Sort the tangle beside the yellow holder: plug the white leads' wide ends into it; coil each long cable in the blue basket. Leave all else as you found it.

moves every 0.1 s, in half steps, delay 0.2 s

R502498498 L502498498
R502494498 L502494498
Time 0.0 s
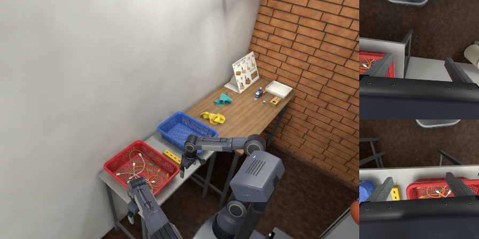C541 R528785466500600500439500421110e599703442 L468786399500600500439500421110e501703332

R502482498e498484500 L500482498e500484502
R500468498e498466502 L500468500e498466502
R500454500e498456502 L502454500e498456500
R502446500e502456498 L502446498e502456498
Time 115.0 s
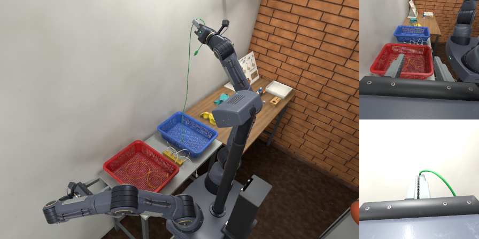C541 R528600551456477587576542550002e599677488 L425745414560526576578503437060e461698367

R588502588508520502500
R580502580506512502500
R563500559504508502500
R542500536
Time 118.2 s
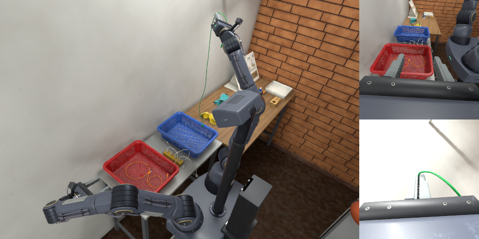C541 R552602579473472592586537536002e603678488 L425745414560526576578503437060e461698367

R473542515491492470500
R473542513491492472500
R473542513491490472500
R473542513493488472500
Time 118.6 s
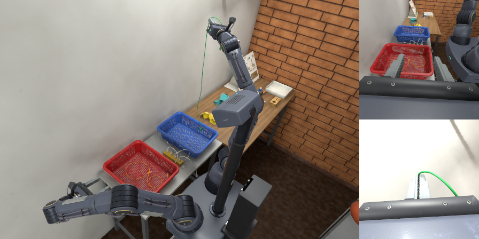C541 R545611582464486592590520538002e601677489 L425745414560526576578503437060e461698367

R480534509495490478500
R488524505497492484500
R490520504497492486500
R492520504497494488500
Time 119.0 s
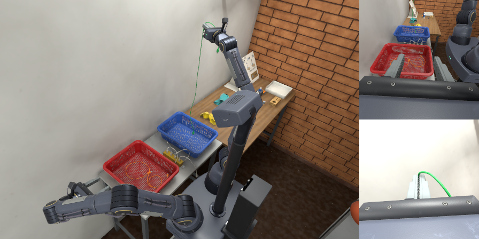C541 R539619585456497590589506544002e599677489 L425745414560526576578503437060e461698367

R490526500494494492500
R488540497480492499500e500504510
R488552491464496508500
R489564484447502520500
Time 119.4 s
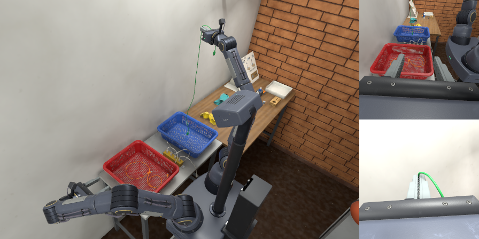C541 R536625585451505587587502549002e598677490 L425745414560526576578503437060e461698367

R487566477439508531500
R489566472436514535500
R485568475436518537500
R481568479438522537500
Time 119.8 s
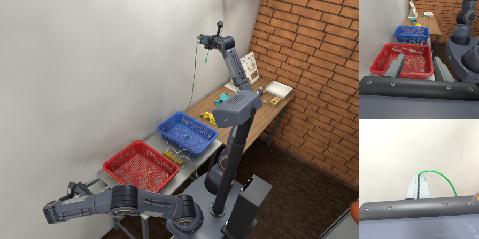C541 R533639582450529582585535539002e596677491 L425745414560526576578503437060e461698367

R477570483438528537500
R475568489442532535500
R474570495442536535500
R476566501446538535500
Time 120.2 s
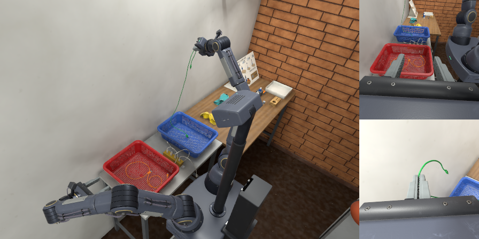C541 R527654578453552571573568498002e592677493 L425745414560526576578503437060e461698367

R478568509450542534500
R481570513449548532500
R485568519451550530500
R487570523453554530500
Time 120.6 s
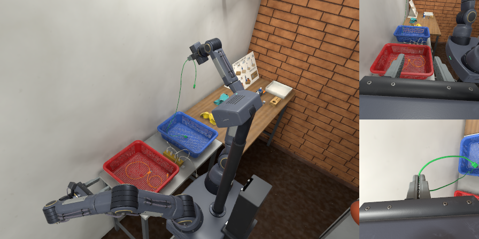C541 R521670579457567560546574450002e586678497 L425745414560526576578503437060e461698367

R493568524455556530500
R499568524455558530500
R505568524457560528500
R509570524457564526500
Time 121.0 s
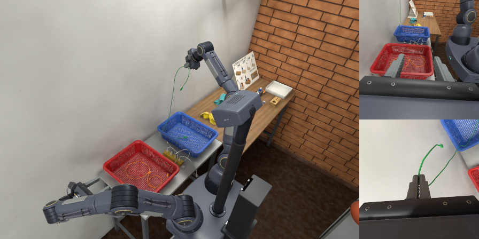C541 R518685584464578550501554416002e580680501 L425745414560526576578503437060e461698367

R513570523457568526500
R517570521455574524500
R523570517455580522500
R525570513455586520500
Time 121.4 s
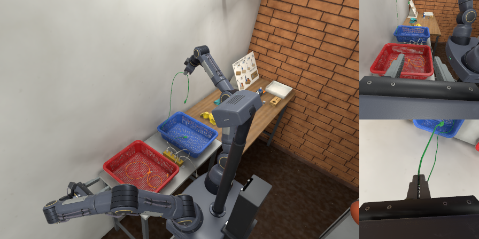C541 R520701589470587540449520416002e575683506 L425745414560526576578503437060e461698367

R526568507457590516500
R528568503459596512500
R528568501460600508500
R528568497462602504500
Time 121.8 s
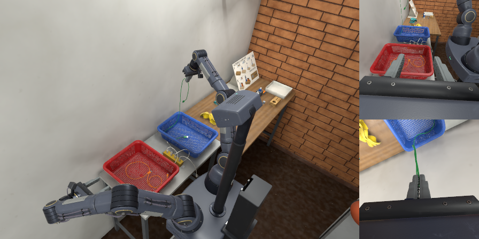C541 R525717592480594526407489466002e571686511 L425745414560526576578503437060e461698367

R528568493466604502500e471516513
R525568487472606501500
R523566483480604503500
R523570479486604507500
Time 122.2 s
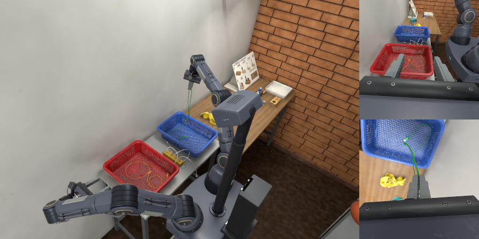C541 R531733591491599510412487545002e566689514 L425745414560526576578503437060e461698367

R521568477492602510500
R517570473495600512500
R511570471495592512500
R507570470495586512500
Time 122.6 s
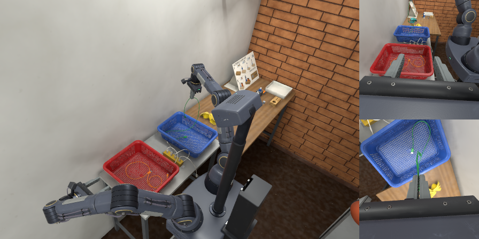C541 R535748587492599507470491595002e568685508 L425745414560526576578503437060e461698367

R503570470497578512500
R499568468497566512500
R493566468496556510500e483496485
R489566470496550510500e473500487
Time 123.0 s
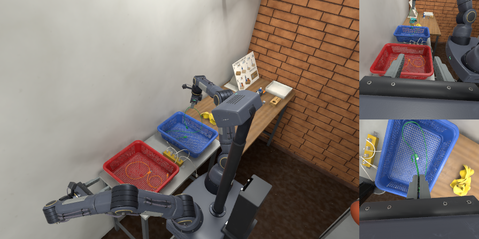C541 R536764580488599510532495594002e568682504 L425745414560526576578503437060e461698367

R483564471496544510500
R479560471496540510500
R475554475498534508500
R469552475498532508500
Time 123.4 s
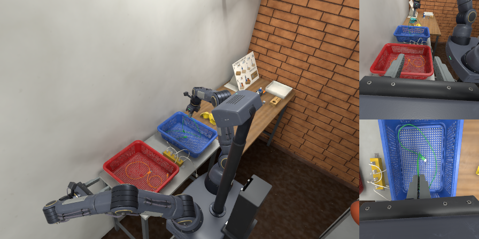C541 R532779574484598512565501576002e563683502 L425745414560526576578503437060e461698367

R465552478496532508500
R461550480496528508500
R455550484498526508500
R451550490498526508500e438530501
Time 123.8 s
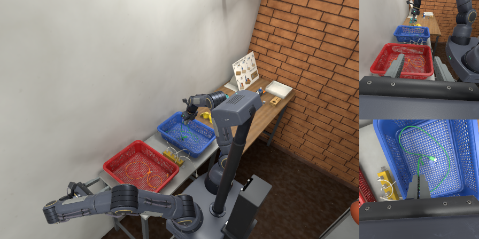C541 R525791569482597515582507557002e554686502 L425745414560526576578503437060e461698367

R448550500496526508500e422542500
R449548512496522506500e422552504
R455546524496520504500e428558509
R460544536496520502500e435564515
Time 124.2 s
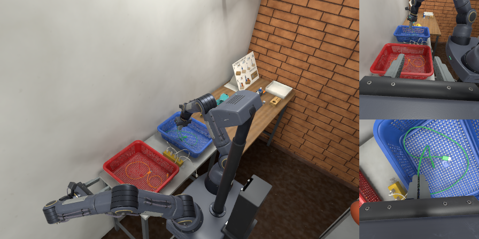C541 R513802568480597516591512540002e539695503 L425745414560526576578503437060e461698367

R464542544494520502500e447566524
R470540549494520502500
R478538551496518502500e468568534
R488538549496518502500e459576520
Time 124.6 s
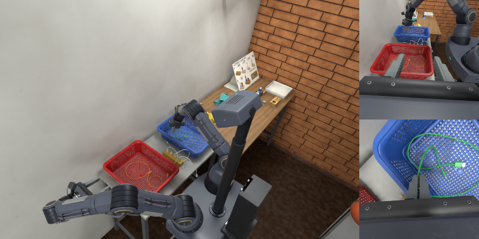C541 R504812576481597515596515525002e527709508 L425745414560526576578503437060e461698367

R500538542496518502500e452584510
R514536535496516502500e462578510
R527534529496514500500e479564515
R541534526496514500500e495548522
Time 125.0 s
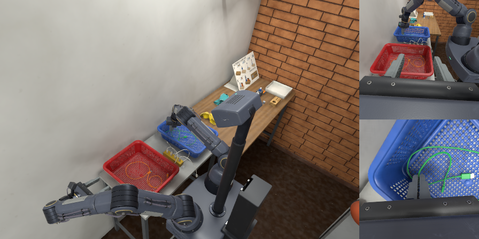C541 R502821586482597514598517511002e519726511 L425745414560526576578503437060e461698367

R547534524498514502500e507532528
R549532522498512500500e513524529
R539524516498510500500e511520526
R520512507
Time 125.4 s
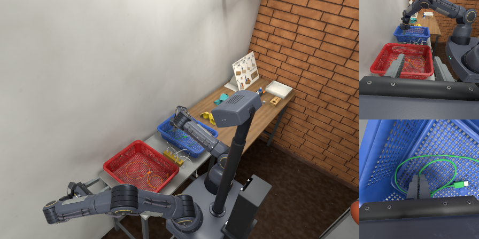C541 R510829592483598514598517500002e519733516 L425745414560526576578503437060e461698367

hold
hold
hold
hold
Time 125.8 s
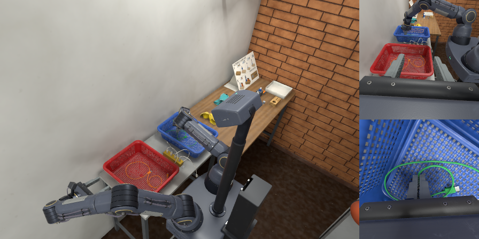C541 R514832593483598514598517497002e520734518 L425745414560526576578503437060e461698367

R502498500
hold
hold
R512508503498504500500
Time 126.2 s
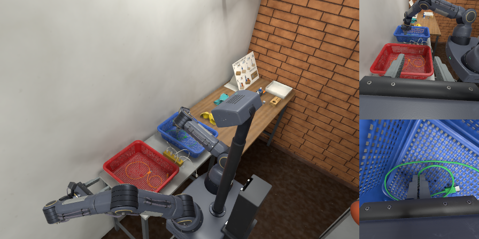C541 R514831593483598514598517497002e520734518 L425745414560526576578503437060e461698367

R520518507498506500500e500524510
R518514505498504500500e498522506
R508504502
hold
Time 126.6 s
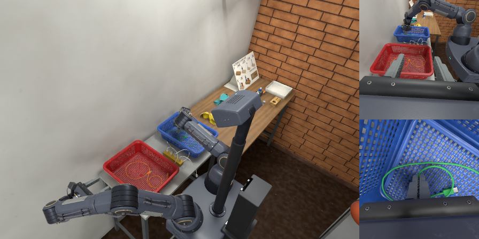C541 R516834594484598513598517494002e520737519 L425745414560526576578503437060e461698367

hold
R502498500500500500520
hold
hold
hold
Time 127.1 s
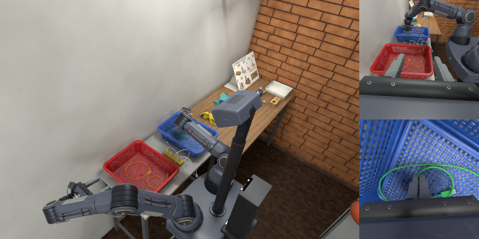C541 R517834594484598513598517494002e520738519 L425745414560526576578503437060e461698367

hold
hold
R502498498
R502490498
R504478498
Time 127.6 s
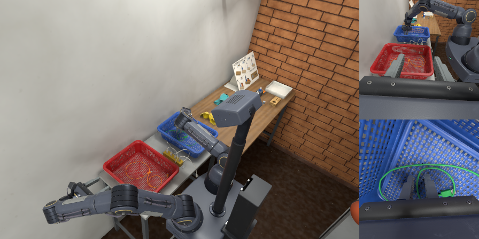C541 R517834594484598513598517494022e520738519 L425745414560526576578503437060e461698367

R506462498
R506444496500498500500
R508428494498488494500e499468484
R510414494495474488500e501472486
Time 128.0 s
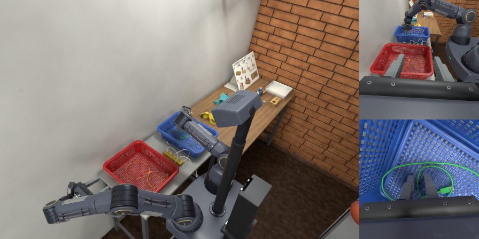C541 R517828594484598513598517494022e520732517 L425745414560526576578503437060e461698367

R508402496493458482500
R510398496489444478540
R514406491487432485540
R517420487488422495540
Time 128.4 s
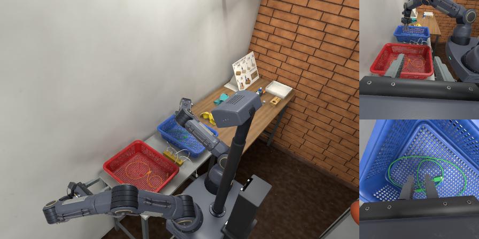C541 R518808593492599506598507517022e522725515 L425745414560526576578503437060e461698367

R521440485488416505540e533466514
R523452485491410512540e537466516
R523460483493406520540e543464516
R527458481493404522530e547464516
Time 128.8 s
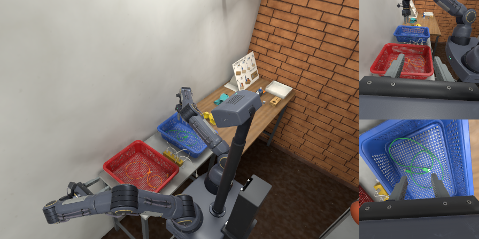C541 R522792590495600494571508570063e530716518 L425745414560526576578503437060e461698367

R527456481495404524500e547468516
R523458483497408528500
R523460483501410530500
R525458481503408532500
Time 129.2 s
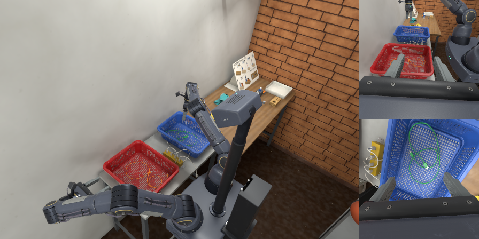C541 R527783586486597482505518598101e540708520 L425745414560526576578503437060e461698367

R523458481504414534500
R521462485503424532500
R518472489503442526500e526494509
R512484491503464516500e512498505
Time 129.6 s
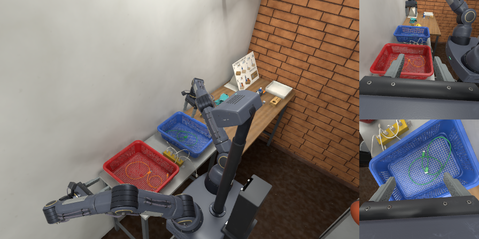C541 R532774582477593472439509579101e551702522 L425745414560526576578503437060e461698367

R506492496502482508500e506500502
R504496498e502502502
Re498502502
R502498500500500500500
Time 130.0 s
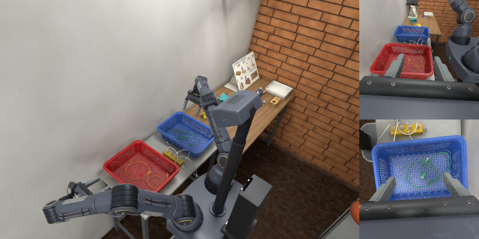C541 R534771581475591468422500562101e553702523 L425745414560526576578503437060e461698367

hold
R500500496500500500460
R487502485502496502460
R471506469506490502460
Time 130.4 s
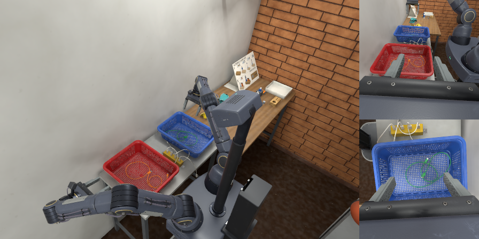C541 R534771581475591468422500562101e553702523 L425745414560526576578503437060e461698367

R446510448512484501500
R427514431516478503500
R412518416518474503500e469462425
R408520412518472503460e467470425
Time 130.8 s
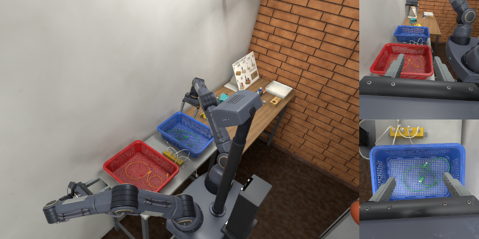C541 R524773573476593472416495555101e549695513 L425745414560526576578503437060e461698367

R410520412518472501460
R412518416518472501460
R410518414518472501460
R408520414518472499468
